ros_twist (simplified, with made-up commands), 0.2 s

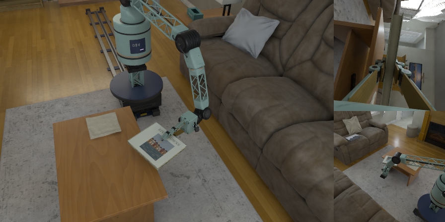R 969 -88 527, 37 -93 -1, 1 -1 100, 23. Base. Camera 1946 -478 1688, -69 28 -67, 36 93 1

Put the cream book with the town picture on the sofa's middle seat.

twist: {linear: {x: 0.009, y: 0.083, z: 0.018}, angular: {x: -0.01, y: -0.01, z: 0.25}}
gripper: {position: 0.000}
cmd_vel: {linear: {x: 0.000, y: 0.000}, angular: {z: 0.00}}
